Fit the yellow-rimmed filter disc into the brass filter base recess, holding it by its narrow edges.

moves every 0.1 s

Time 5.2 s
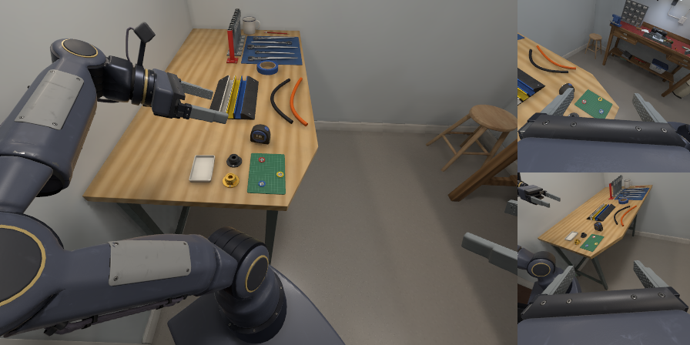C552 R582573284455550574588508547110e565537176 L479572351583548529540487409110e445548258

L500500500500500500460
L506504501500500502460
L515511503499500504460
L525520505498499507500
L533528507497499510460
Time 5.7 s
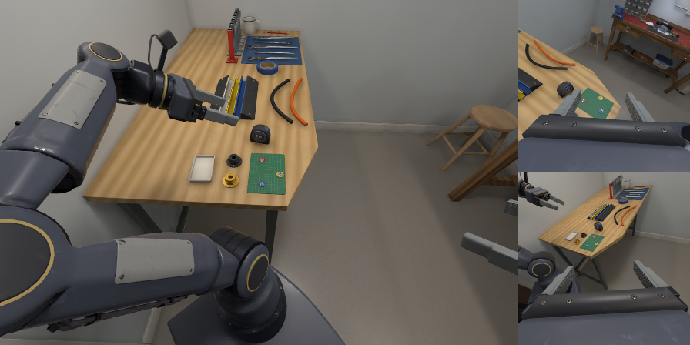C552 R582573284455550574588508547110e565537176 L486578353579554529541488410075e448546258

L537533507497499512460
L537536507497499512472
L534536507497499512500
L533538507497499512500
L532539507497499512500
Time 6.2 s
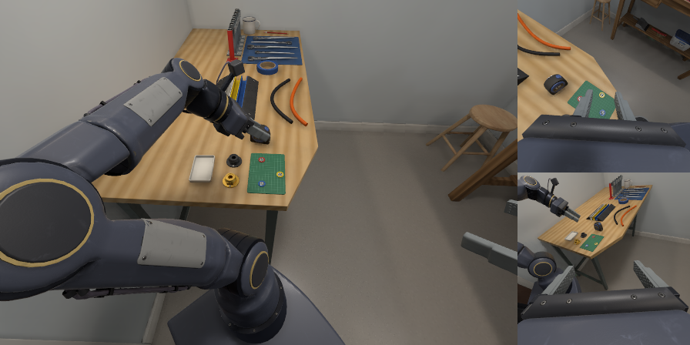C552 R582573284455550574588508547110e565537176 L505598357564572526545492411040e455540265

L529541506497499512500
L526543505497499512500
L524545504497499512500
L520547504497498512500
L516548503497498512500
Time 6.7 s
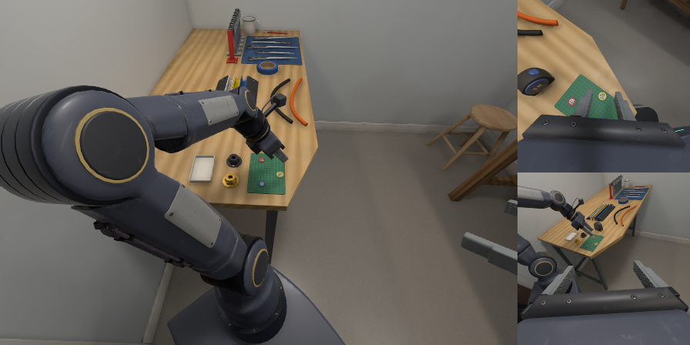C552 R582573284455550574588508547110e565537175 L518622360546586522548497412040e463535281

L510545502497499510500
L505539500498500509500
L501528500499499507500
L500519499499499505500
L499510499
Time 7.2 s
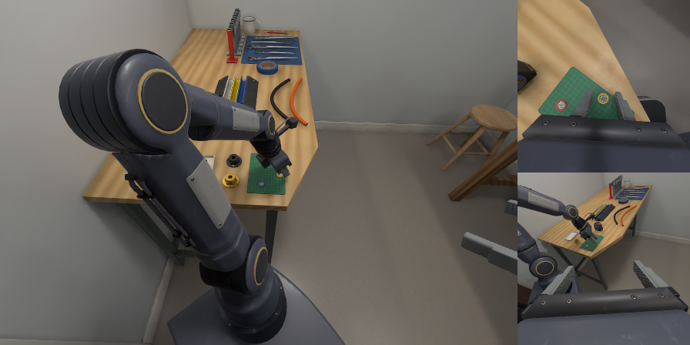C551 R580572287456550575588508546110e561536178 L518638364535592519548500412040e466534301

hold
hold
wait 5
L499499499500500500497
L500501499500500500496
L500503499
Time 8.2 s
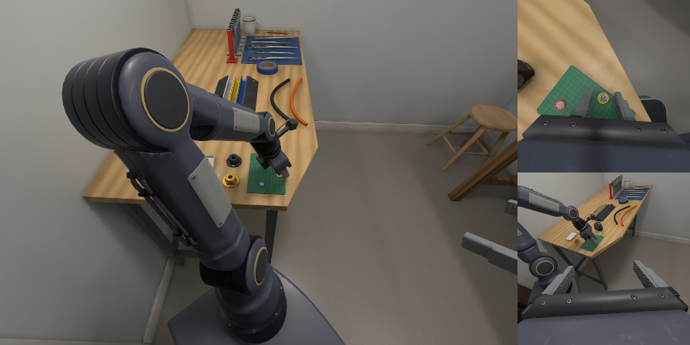C551 R580572287456550575588508546110e561536179 L518638364534592519548500412038e466534301

L500505500
L499505500500500500497
L500503499
L500502499500500500497
L500502499
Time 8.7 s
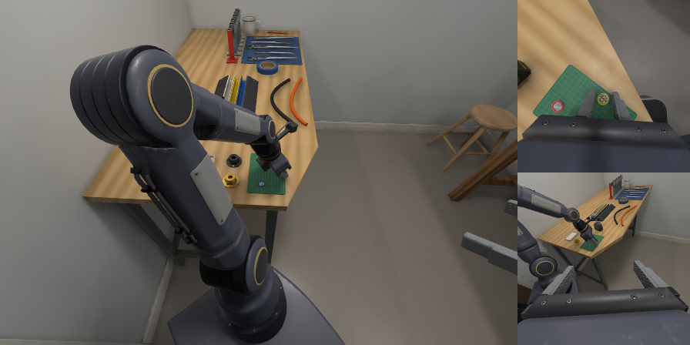C551 R580572287456550575588508546110e561536179 L518641364534592519548500412030e467534303

hold
L499501500
L499502500
L500502500
L500502499
L500499499500500500497
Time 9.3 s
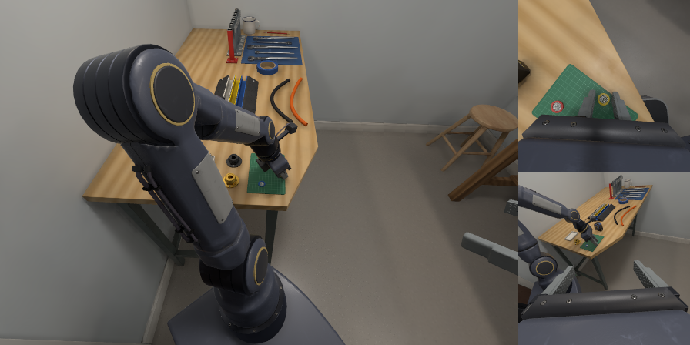C552 R582573284455550574588508547110e565537176 L520642361534592519549500413030e470535300

hold
hold
hold
hold
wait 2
L499499499500501500497
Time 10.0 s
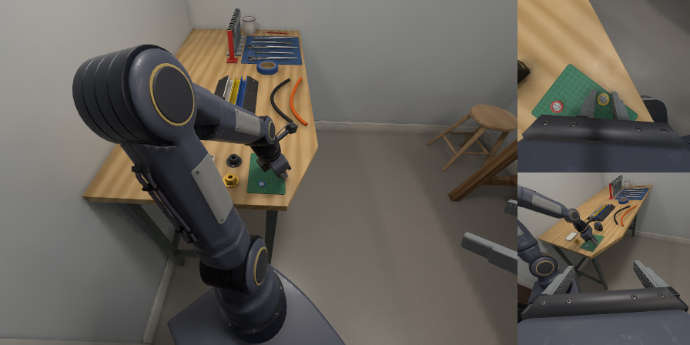C551 R580572287456550575588508546110e561536179 L518641364534592519548500412027e467534304

L499499499500501500496
L500499500500500500497
L500499500
hold
hold
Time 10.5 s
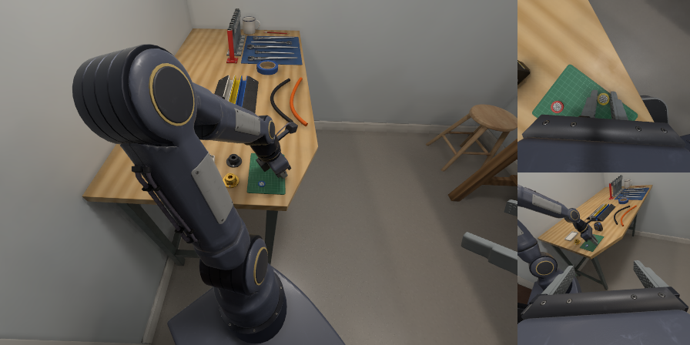C551 R580572287456550575588508546110e561536179 L518641364534592519548500412022e467534304

L498493499500498500500
L494486499500496500500
L486481497500493500500
L477480495500490500500
L466481493500488500500
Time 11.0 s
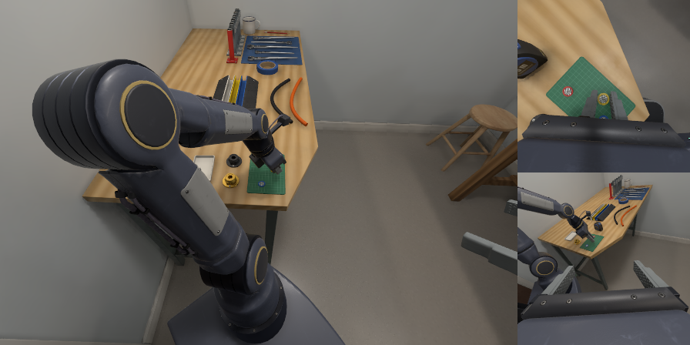C551 R580572287456550575588508546110e561536179 L513634363532592522556500417022e465534294

L458485492500486500500
L454490492500486500500
L454494491500486500500
L453499491500486500500
L454502491500486501500
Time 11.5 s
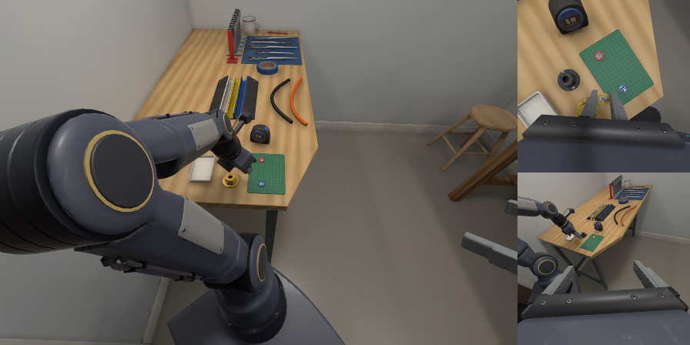C552 R582573284455550574588508547110e565537176 L489630355525592531577500437022e466535272

L461506492500488501500
L470509494500490501500
L483510497500493500500
L492508499500496500500
L497505500
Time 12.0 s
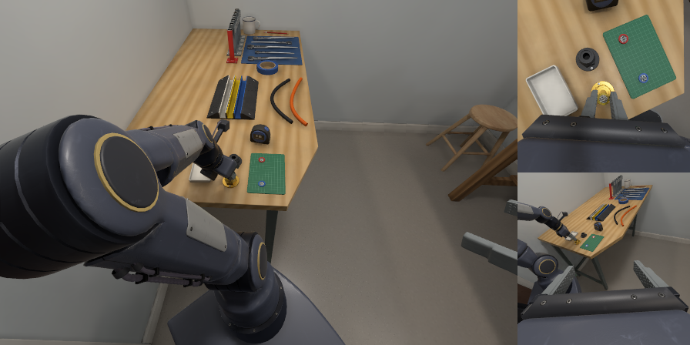C552 R582573284455550574588508547110e565537176 L478634353521592534585500448022e468535269

hold
hold
L500499499
hold
L501500501
L502500503
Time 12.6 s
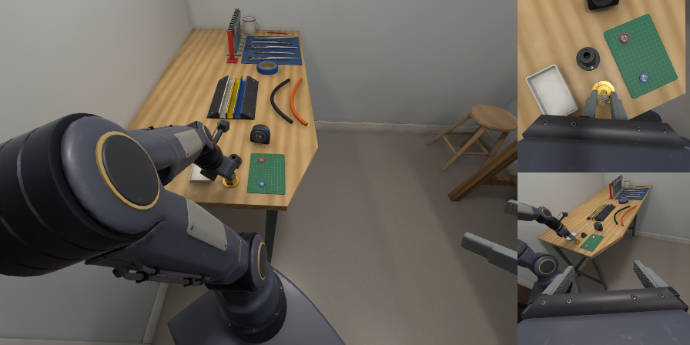C552 R582573284455550574588508547110e565537176 L478635353521592534585500448022e468534270

L502500504
L502501503
L502502503
L501502502
L500502501
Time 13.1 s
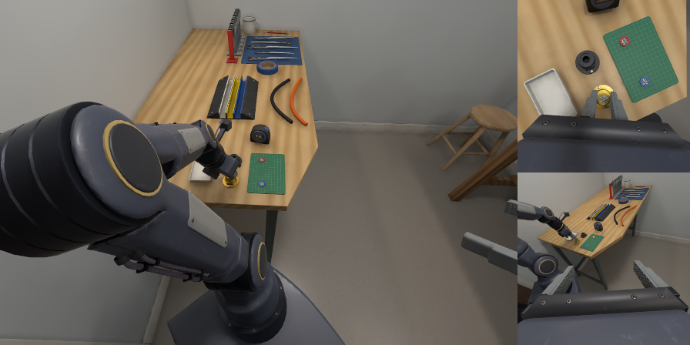C552 R582573284455550574588508547110e565537176 L479635355521592534585500448022e468534273

L500502500
L500502500
hold
L500501499
hold
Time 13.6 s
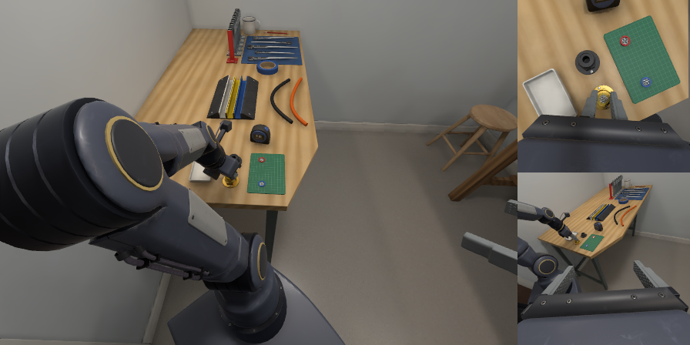C552 R582573284455550574588508547110e565537175 L479636355521592534585500448022e468534274

hold
L500500500
hold
hold
L500500500500500500513
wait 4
L499500500
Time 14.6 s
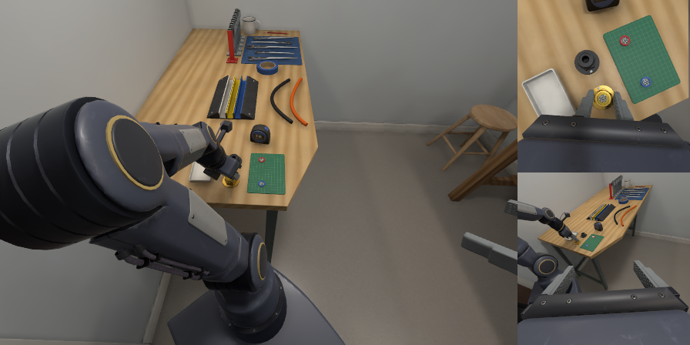C552 R582573284455550574588508547110e565537176 L479637355521592534585500448035e468534274

L499498500
L500493500
L500486499
L500473499
L500462499
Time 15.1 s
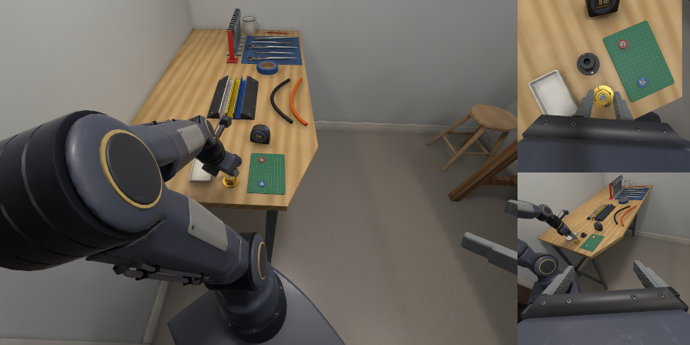C551 R580572287456550575588508546110e561536179 L477632359521592534585500447035e466534273

L500457500e501505476
L500458500e499505480
L500465500
L499476500
L500487500
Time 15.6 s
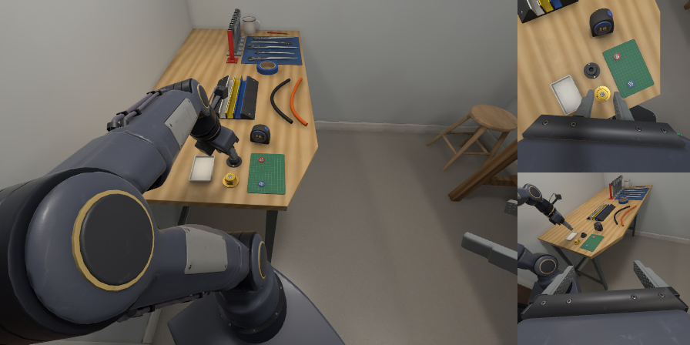C552 R582573284455550574588508547110e565537176 L479612355520592534585500448035e470536260

hold
hold
hold
hold
hold
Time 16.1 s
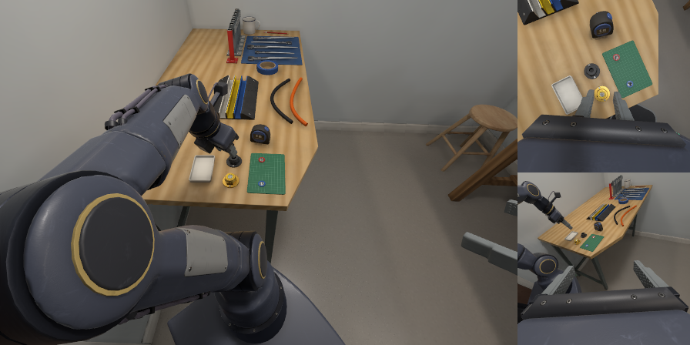C552 R582573284455550574588508547110e565537176 L479610355521592534585500448035e470536259

hold
hold
hold
hold
hold
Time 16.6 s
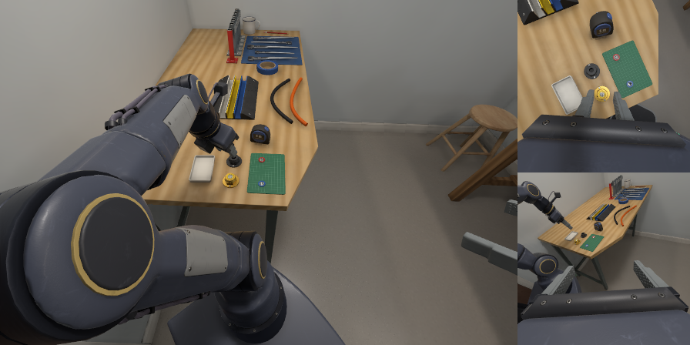C552 R582573284455550574588508547110e565537176 L479610355521592534585500448035e470536259

done
